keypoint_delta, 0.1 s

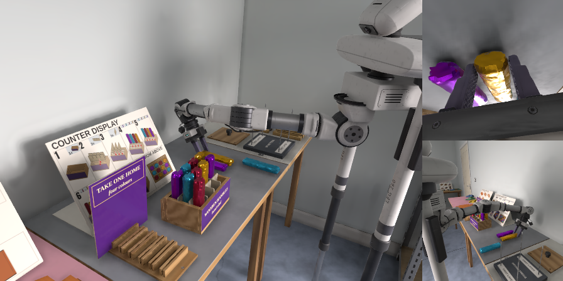R -14 609 1242, 43 86 -26, 51 1 86, 43. Base. Camera 633, 1 40 91, 100 -3 0

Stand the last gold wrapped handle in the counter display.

R500500500502500504498500496 B500500500
